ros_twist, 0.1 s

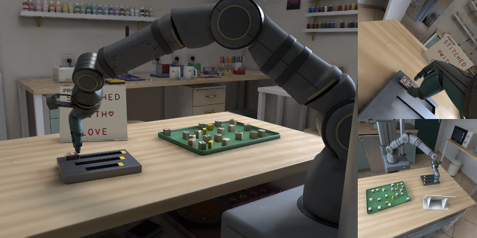R 549 326 51, 0 4 -100, 99 -15 0, 12, tips 14 23 104, 13 58 105, 6 37 53. Base. Camera -261 568 307, 81 -54 -22, -55 -83 1

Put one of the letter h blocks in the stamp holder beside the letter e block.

twist: {linear: {x: -0.015, y: -0.176, z: 0.022}, angular: {x: 0.00, y: -0.01, z: -0.66}}
gripper: {position: 0.015}
thumb: {thumb_x: 0.000, thumb_y: 0.000, thumb_z: 0.000}
index: {index_x: 0.000, index_y: 0.009, index_z: 0.000}
middle: {middle_x: 0.000, middle_y: -0.001, middle_z: 0.018}
cmd_vel: {linear: {x: 0.000, y: 0.000}, angular: {z: 0.00}}
